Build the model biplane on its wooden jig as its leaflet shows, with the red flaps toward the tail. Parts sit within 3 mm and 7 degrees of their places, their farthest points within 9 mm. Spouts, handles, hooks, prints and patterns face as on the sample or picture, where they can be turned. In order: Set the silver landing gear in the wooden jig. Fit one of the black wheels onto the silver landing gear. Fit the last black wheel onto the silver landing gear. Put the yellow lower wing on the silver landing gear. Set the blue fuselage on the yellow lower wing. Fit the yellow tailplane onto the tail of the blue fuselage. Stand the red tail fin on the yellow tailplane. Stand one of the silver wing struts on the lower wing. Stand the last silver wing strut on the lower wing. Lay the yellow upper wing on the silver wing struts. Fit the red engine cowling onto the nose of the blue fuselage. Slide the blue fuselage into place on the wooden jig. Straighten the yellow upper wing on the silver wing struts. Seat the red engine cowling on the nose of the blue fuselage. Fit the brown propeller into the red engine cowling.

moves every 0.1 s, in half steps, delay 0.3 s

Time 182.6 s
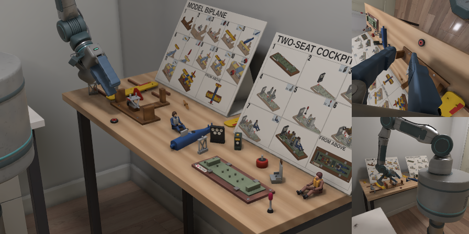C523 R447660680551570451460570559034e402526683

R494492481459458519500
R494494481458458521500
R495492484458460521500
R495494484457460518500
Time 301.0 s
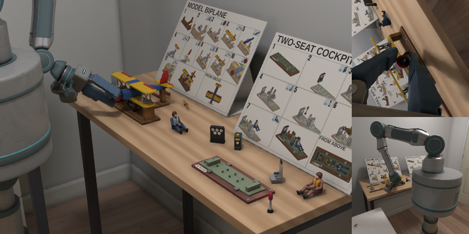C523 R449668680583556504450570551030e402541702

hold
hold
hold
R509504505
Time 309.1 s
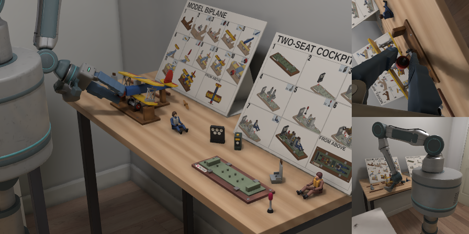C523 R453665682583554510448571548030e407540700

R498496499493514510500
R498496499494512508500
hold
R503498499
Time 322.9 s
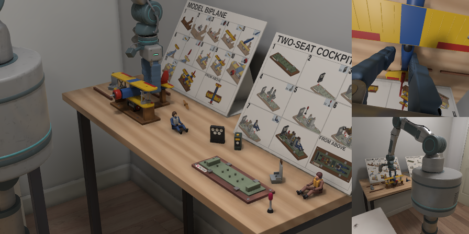C523 R475665700498600499456500590036e442519668

R497496501
R496492503
R496482503
R497472501
R498462499
R498458499503496499500
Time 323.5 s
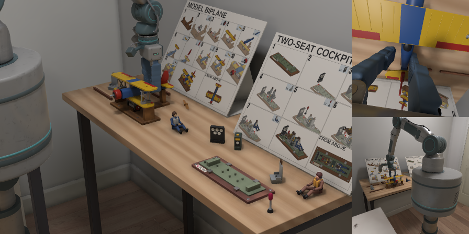C523 R475665700498600499455499590036e442518668

R497458496507486499500
R494460495512476499500
R492462494514468498500
R490462493516462499500
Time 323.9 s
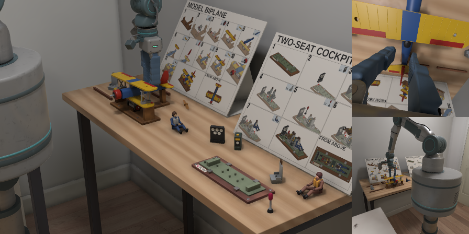C523 R475658701498600500455499589036e440513666

R490464493518460500500
R490468493518460500518
R491472491519460498500
R490472493519460498500
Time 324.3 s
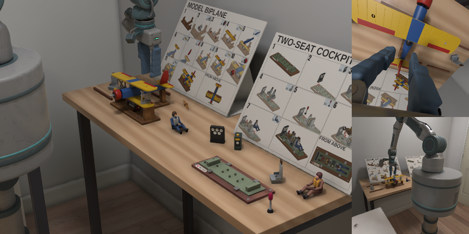C523 R473650699498600510436491576036e438505661

R488472489519458498500
R485472490521456499500
R482472486522452500500
R481472484523448499500
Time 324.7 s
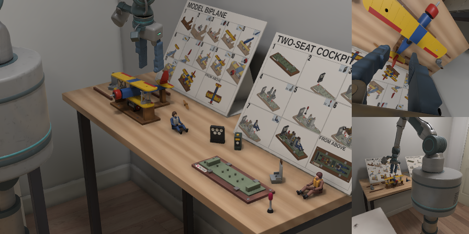C523 R472644698494597522417483553054e437500654

R477474479525446499500
R474478475525446499500
R474484473525444499500
R470494471526444498500
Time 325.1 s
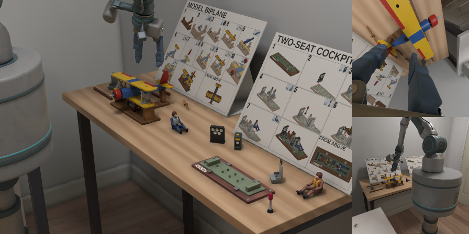C523 R469639696487594533405478523054e439497647

R472508472523448499500
R473522475521452499500
R479528480518460500500
R482532486514470498500
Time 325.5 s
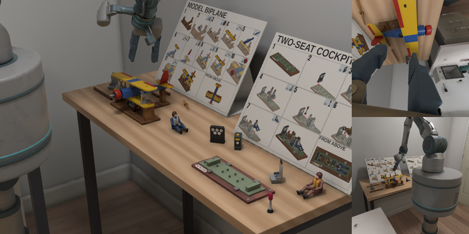C523 R464635691473587542404480480054e443497641

R490532493507484499500
R494530495503494499500
R496518498
hold
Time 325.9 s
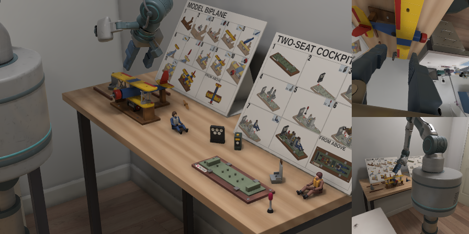C523 R460641686459580543417487445054e450504640

hold
hold
R496506500498500499500
R496514500497500501500
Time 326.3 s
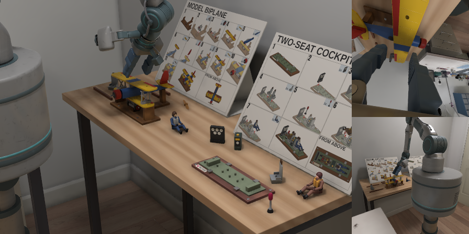C523 R459646685458580543419488443054e452508641

R496518500
R498518499
R496516498
R497510501
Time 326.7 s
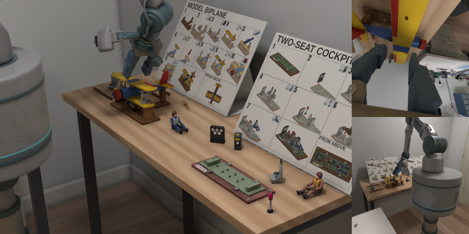C523 R459647685458580542419487443054e453509642

R499506502
R499504502
R500500500
hold
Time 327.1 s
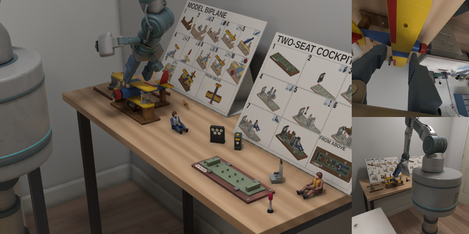C523 R459651685457580542419487443054e454512643

hold
R497498501500500500485
hold
hold
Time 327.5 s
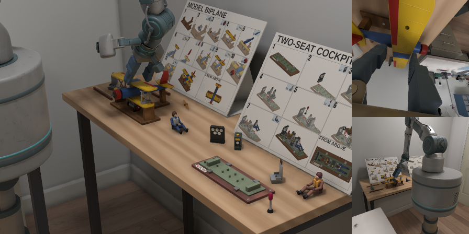C523 R460652686457580542419487443054e455513643

hold
hold
R498498499501500498497
R498498499501500498497
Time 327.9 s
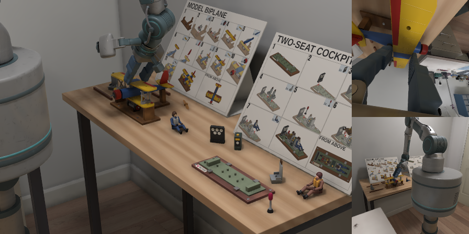C523 R460652686457580542419486443042e455513643

R498498499500500500497
hold
R497498501498500499497
R496498500498500499497
R496498500500500500500
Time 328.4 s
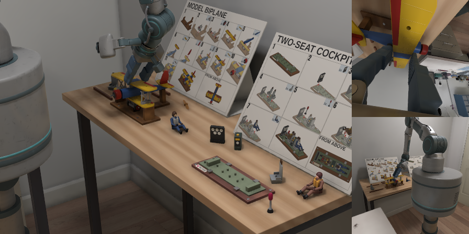C523 R460652686457580542419487443041e455513643

hold
hold
hold
R496496500500502500500
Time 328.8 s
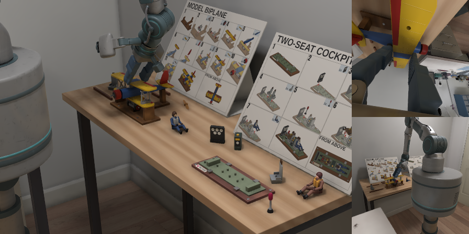C523 R459652686458580542419487443041e455513643

R494496499500504500497
hold
R496498498501502498500
R496498498
R496498500500502500500
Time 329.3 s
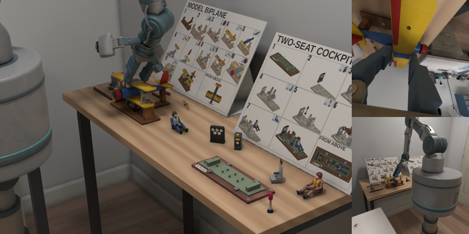C523 R459652686458580542418486444041e455512643

hold
hold
hold
R496498498
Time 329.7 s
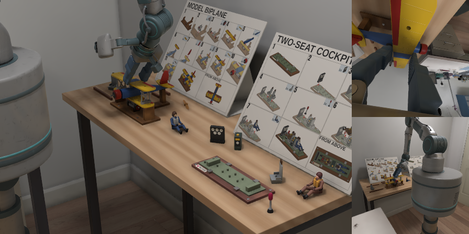C523 R459652685459580543417487445041e454512643

R496500498503500499500
R496502498504500500500
R498502499504500500497
R497504501504500500497
R496506500504500500497
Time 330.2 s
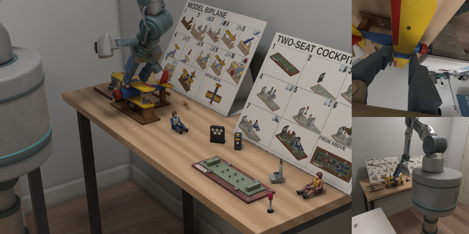C523 R459652685459580544417488445041e455512643

R496508500
R496508500
hold
R496506503497500501497
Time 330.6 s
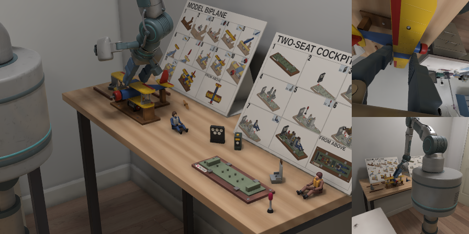C523 R459653685459578547417490445042e456513642

R496506503499500502497
R497506501499500502497
R496506500
R495506502500500500497
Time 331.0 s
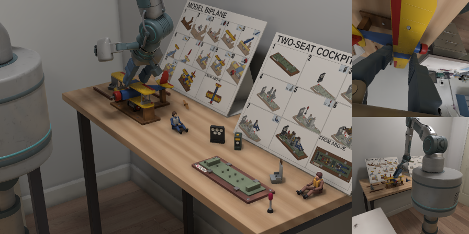C523 R459653685459578547417489445041e456514642

R495510502500500500497
R495512502
R495512502
R495512502497500501500
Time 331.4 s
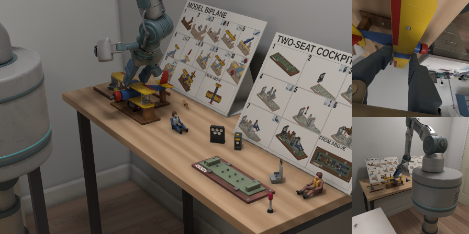C523 R459653685459578547417490445041e456514642

hold
R495512502497500501497
R495510502497500501497
R496504500
R496498498499500502512
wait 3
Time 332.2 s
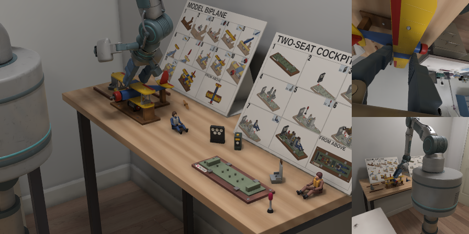C523 R459653685459578547417490445041e456514642

hold
hold
R496494500
R495490497
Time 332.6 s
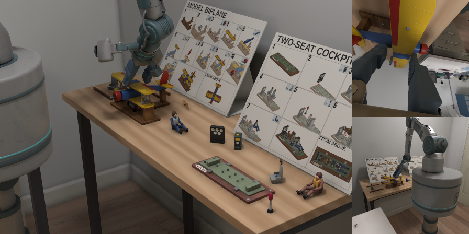C523 R459653685458578547417489445053e456514641

R495482497
R496472498
R496462500
R496454500498504504500
R492448498494512511500
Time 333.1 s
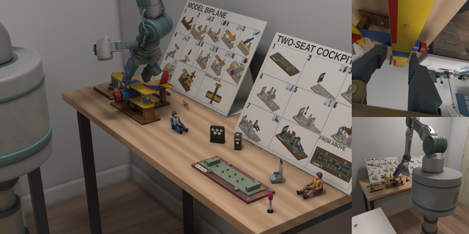C523 R458652685458578547417489445053e456513641

R487446495492520516500
R469454486489528526500
R453466478488534532500
R444482473486540536500
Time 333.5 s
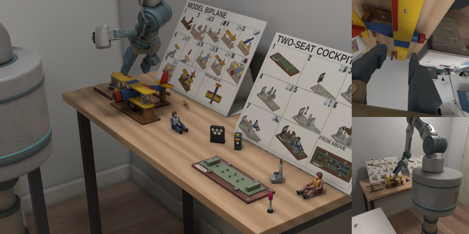C523 R458644685458578547416487447053e451506639

R442496472483542536470
R446508474484542539500
R448518478484544539500
R457530482484544539500
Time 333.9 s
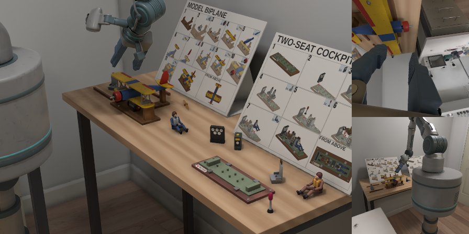C523 R450636680454572551411463473053e449501635

R467540485482542538500
R476550490482542538500
R483556493483542536500
R490560497485540533500
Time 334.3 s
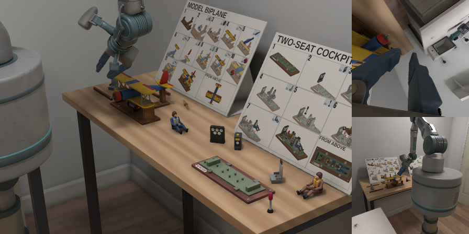C523 R440640676452565559423437506023e454505632

R497562501486538531500
R503558504489530526500
R504552505491522518500
R510542507495514509500
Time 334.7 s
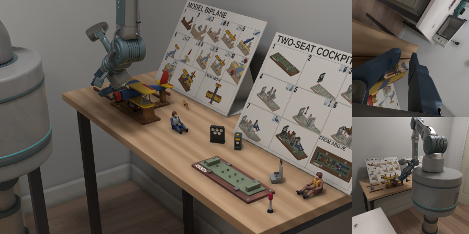C523 R437652674454559566449421535023e463519630

R513530509
R510514507
hold
R498498499498500499500
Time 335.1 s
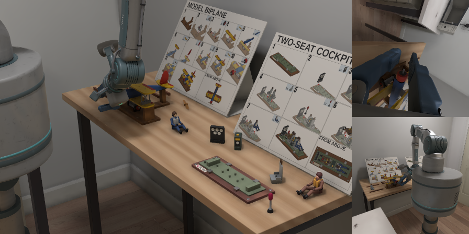C523 R438663675457557570469418547023e469533630

R496498498
hold
hold
hold
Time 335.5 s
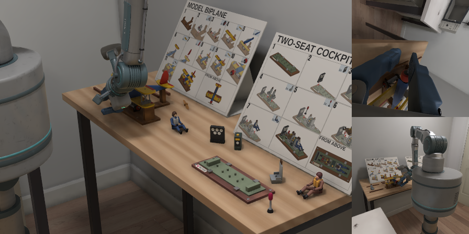C523 R440665676457557570469418547023e470535631

R502498501
R505498503
R504498505
R504498505
R503498504
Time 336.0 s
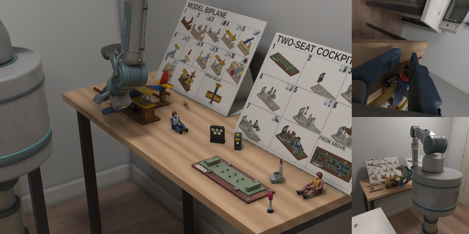C523 R440665676457557570469418548023e470535631

R503498504
hold
R502498501
R502498501
